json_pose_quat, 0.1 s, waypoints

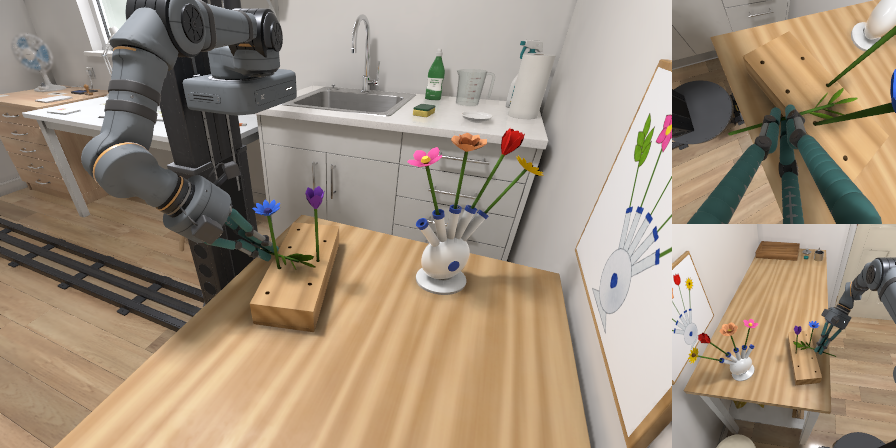R 376 -365 61, 37 55 -75, 83 18 53, 10. Base. Camera 733 -819 464, -35 78 -52, 91 41 0
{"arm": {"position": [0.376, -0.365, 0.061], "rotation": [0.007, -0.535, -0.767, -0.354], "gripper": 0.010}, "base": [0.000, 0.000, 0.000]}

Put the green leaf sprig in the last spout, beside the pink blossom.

{"arm": {"position": [0.338, -0.324, 0.079], "rotation": [0.009, -0.533, -0.768, -0.354], "gripper": 0.009}}
